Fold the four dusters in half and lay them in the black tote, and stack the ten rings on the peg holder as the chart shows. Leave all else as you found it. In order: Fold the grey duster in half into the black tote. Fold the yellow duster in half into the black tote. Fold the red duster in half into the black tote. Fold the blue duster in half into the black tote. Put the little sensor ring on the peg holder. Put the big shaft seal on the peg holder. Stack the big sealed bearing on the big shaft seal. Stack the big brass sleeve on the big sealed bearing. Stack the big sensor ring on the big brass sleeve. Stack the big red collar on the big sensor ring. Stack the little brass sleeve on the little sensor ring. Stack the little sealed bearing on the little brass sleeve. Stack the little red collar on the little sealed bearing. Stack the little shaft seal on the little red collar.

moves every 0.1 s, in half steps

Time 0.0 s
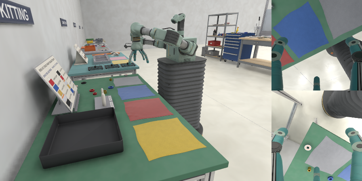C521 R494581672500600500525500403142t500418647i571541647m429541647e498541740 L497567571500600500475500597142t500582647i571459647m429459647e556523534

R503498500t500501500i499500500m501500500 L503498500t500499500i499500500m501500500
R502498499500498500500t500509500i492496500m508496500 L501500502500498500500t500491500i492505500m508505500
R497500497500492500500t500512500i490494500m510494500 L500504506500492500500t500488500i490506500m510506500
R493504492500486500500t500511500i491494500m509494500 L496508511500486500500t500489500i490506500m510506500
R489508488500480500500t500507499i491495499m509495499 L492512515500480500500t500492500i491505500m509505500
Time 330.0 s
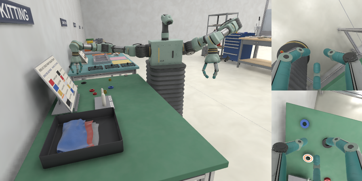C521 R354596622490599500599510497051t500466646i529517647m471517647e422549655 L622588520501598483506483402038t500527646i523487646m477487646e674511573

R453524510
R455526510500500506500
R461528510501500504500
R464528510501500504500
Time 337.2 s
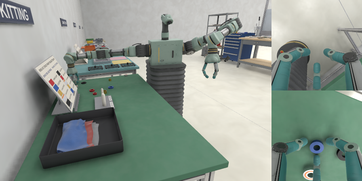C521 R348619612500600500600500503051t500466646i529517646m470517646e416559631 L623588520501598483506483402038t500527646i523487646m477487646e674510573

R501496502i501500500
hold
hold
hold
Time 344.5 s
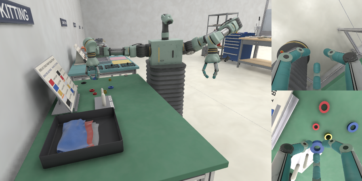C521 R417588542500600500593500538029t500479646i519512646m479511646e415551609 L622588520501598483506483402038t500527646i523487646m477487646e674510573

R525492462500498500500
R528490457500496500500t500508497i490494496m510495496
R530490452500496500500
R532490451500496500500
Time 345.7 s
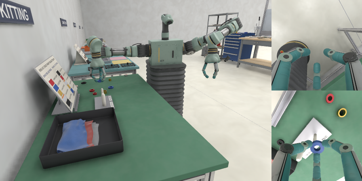C521 R433584515500600500590500544029t500479646i520511646m479512646e423548581 L622588520501598483506483402038t500527646i523487646m477487646e674510573

R517492474500498500500e516486470
R514494483
R509494492
R506496498
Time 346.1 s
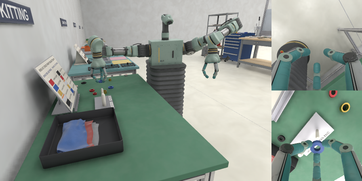C521 R435584511500600501589500545029t500479646i520511646m479512646e425546577 L622588520501598483506483402038t500527646i523487646m477487646e674510573

hold
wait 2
R501500504
R501504504
R500510506
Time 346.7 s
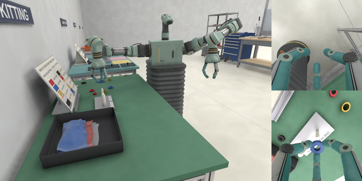C521 R435584511500600500589500545029t500479646i520511646m479512646e425546577 L622588520501598483506483402038t500527646i523487646m477487646e674510573

R500514506
R500518506
R500520506
R500522506
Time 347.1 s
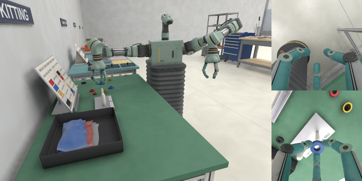C521 R435588511500600500589500545029t500479646i520511646m479512646e424548579 L622588520501598483506483402038t500527646i523487646m477487646e674510573

R501520504
R501518504
R503512503
R503508503
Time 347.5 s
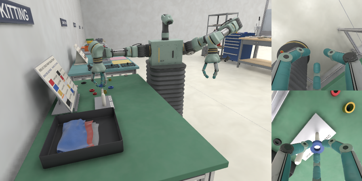C521 R434592512500600500589500545029t500479646i520511646m479512646e424550579 L622588520501598483506483402038t500527646i523487646m477487646e674510573

R501504502
hold
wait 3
R503498503
hold
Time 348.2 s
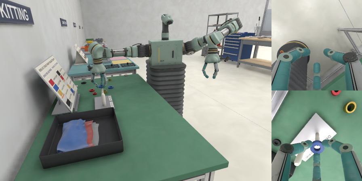C521 R434593512500600500589500545029t500479646i520511646m479512646e424550579 L622588520501598483506483402038t500527646i523487646m477487646e674510573

R503500503
R503502503
R503504503
R503504503498500501500
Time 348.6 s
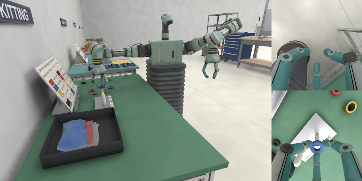C521 R435594512500600500589500545029t500479646i520511646m479512646e424551580 L622588520501598483506483402038t500527646i523487646m477487646e674510573

R503504503
R503502503
R501504502
R501504502i490493496m510494496
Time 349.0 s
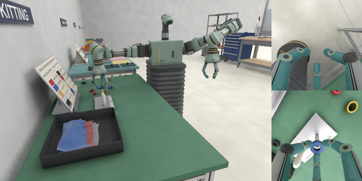C521 R435595512500600500589501545029t500479646i520511646m479512646e423551580 L622588520501598483506483402038t500527646i523487646m477487646e674510573

R501506502
R503506503
R503506503
R503504503
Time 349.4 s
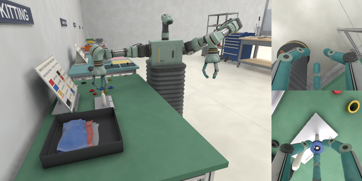C521 R435597512500600500589500545029t500479646i520511646m479512646e423552580 L623588520501598483506483402038t500527646i523487646m477487646e674510573

R500506503
R500506503
R500506503
R501506502
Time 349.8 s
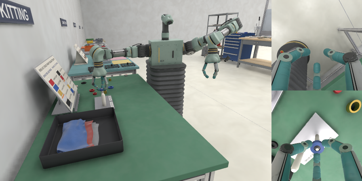C521 R435599512500600500589500545029t500479646i520511646m479512646e423553581 L623588520501598483506483402038t500527646i523487646m477487646e674510573

R501508502
R501508502
R501510504
R501510504
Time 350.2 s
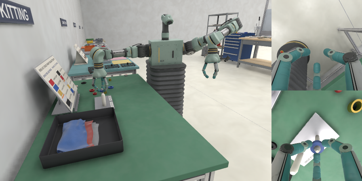C521 R435601512500600500589500545029t500479646i520511646m479512646e423553581 L623588520501598483506483402038t500527646i523487646m477487646e674510573

R500510503
R501510502
R501510502
R500510503
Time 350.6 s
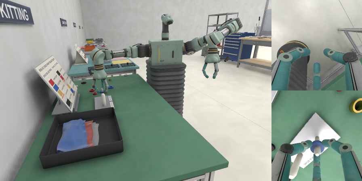C521 R435603512500600500589500545029t500479646i520511646m479512646e423554581 L623588520501598483506483402038t500527646i523487646m477487646e674510573

R500510503
R500510503
R501510502i489494495m509493496
R501510502
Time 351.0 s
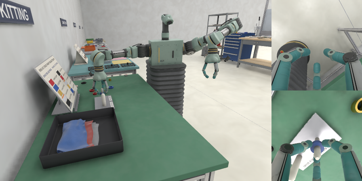C521 R435606512500600500589500545029t500479646i520511646m479512646e423555581 L623588520501598483506483402038t500527646i523487646m477487646e674510573

R501510502
R501510504
R501508504
R500508503
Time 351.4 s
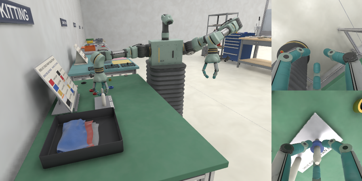C521 R435608512500600500589500545029t500479646i519511646m479511646e423556581 L623588520501598483506483402038t500527646i523487646m477487646e674510573

R501510502
R501510502
R501510502
R501510502
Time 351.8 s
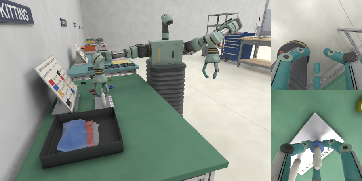C521 R435610512500600500589500545029t500479646i519511646m479511646e423557581 L623588520501598483506483402038t500527646i523487646m477487646e674510573

R501510502
R501510504
R500508503
R501508502
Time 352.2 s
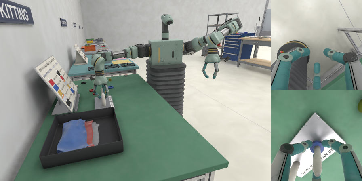C521 R435613512500600500589500545029t500479646i519511646m479511646e423558582 L623588520501598483506483402038t500527646i523487646m477487646e674510573

R501506502i491493495m511495495
R503506503
R501504504
R500504503
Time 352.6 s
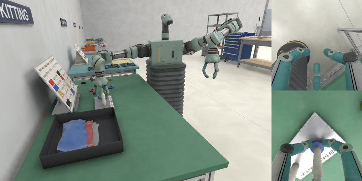C521 R435614512500600500589500545029t500479646i520511646m480512646e423558582 L622588520501598483506483402038t500527646i523487646m477487646e674510573

R500502503i490494495m509494496
R501502502
hold
R501500502
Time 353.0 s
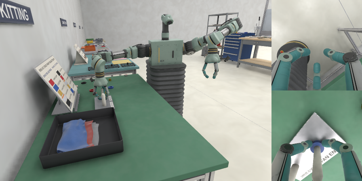C521 R435615512500600500589500545029t500479646i520511646m479512646e423559582 L623588520501598483506483402038t500527646i523487646m477487646e674510573

R500500503
hold
hold
Rt500504499i495497498m505497498
Rt500501500i500500501m501500500
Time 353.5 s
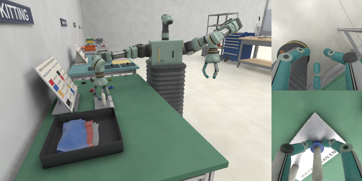C521 R435616512500600500589501545029t500479646i520511646m479512646e423559582 L623588520501598483506483402038t500527646i523487646m477487646e674510573

Rt500498500i501501500m499501500
Rt500497500i502501500m498501500
Rt500496500i504502500m497501500
Rt500490500i508504500m493504500
